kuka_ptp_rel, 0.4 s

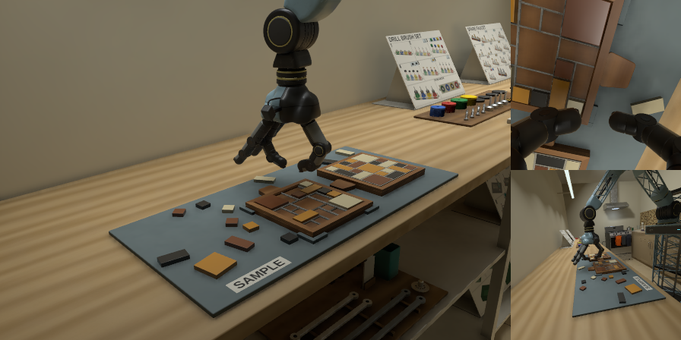R joints 1 45 -2 95 2 40 1, 770 -30 60, 0 0 -100, 100 -8 0, 29, tips 0 -28 158, 30 119 162, 0 24 160, -30 121 160. Torso joints 556. Camera 378 738 376, 50 -79 -35, -85 -52 -3

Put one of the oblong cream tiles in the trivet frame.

PTP_REL {A1 2.86, A2 5.88, A3 3.30, A4 -11.44, A5 -3.81, A6 5.15, A7 -11.90}
GRIP(47.6)
SET_thumb({thumb_x 0.0, thumb_y -3.5, thumb_z 0.0})
SET_middle({middle_x 0.0, middle_y 5.1, middle_z -0.1})
SET_ring({ring_x 0.0, ring_y -0.1, ring_z 0.2})
